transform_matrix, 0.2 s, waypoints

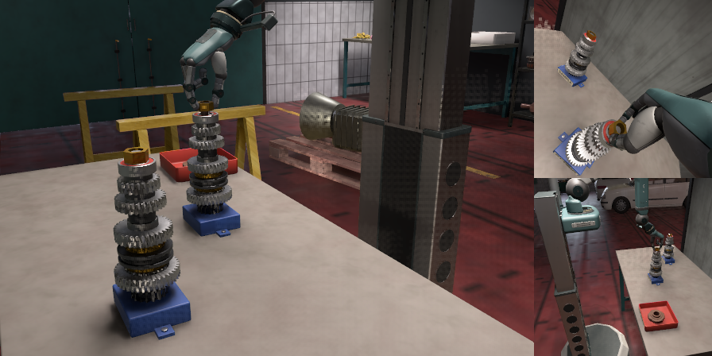R 516 0 1032, 0 0 -100, 100 -3 0, 13, tips 15 28 124, 15 67 125, 6 45 63. Base. Camera 983 873 1201, -54 -78 -31, -82 58 -2
matrix: 0.034 0.999 0.000 0.516 0.999 -0.034 0.000 0.000 0.000 0.000 -1.000 1.032; gripper: 0.013; thumb: 0.015 0.028 0.124; index: 0.015 0.067 0.125; middle: 0.006 0.045 0.063
base: 0.000 0.000 0.000

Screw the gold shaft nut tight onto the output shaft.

matrix: 0.034 0.999 0.000 0.516 0.999 -0.034 0.000 0.000 0.000 0.000 -1.000 1.034; gripper: 0.012; thumb: 0.015 0.027 0.124; index: 0.015 0.068 0.125
